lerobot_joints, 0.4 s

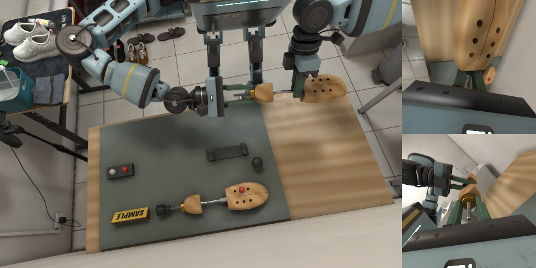R joints 130 48 -114 117 34 27 87, 454 -13 183, 0 100 -2, 78 -1 -62, 31. L joints 146 37 -94 128 -94 87 1, 455 120 181, 42 0 -91, 91 0 42, 15. Torso joints 332. Base. Camera 793 -101 787, -35 -8 -93, 4 99 -10
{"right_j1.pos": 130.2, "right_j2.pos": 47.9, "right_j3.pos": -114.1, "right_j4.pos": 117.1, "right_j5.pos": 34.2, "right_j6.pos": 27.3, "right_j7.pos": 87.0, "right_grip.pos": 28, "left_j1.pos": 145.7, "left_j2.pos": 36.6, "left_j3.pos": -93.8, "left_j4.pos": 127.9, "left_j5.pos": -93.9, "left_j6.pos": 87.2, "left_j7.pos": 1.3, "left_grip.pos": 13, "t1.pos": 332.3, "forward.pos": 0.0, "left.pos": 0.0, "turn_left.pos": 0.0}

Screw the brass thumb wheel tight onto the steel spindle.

{"right_j1.pos": 139.1, "right_j2.pos": 44.6, "right_j3.pos": -125.3, "right_j4.pos": 117.3, "right_j5.pos": 47.8, "right_j6.pos": 31.9, "right_j7.pos": 125.3, "right_grip.pos": 24, "left_j1.pos": 145.8, "left_j2.pos": 36.9, "left_j3.pos": -93.6, "left_j4.pos": 128.1, "left_j5.pos": -93.9, "left_j6.pos": 87.2, "left_j7.pos": 1.5, "left_grip.pos": 0, "t1.pos": 332.2, "forward.pos": -0.1, "left.pos": 0.0, "turn_left.pos": 0.0}
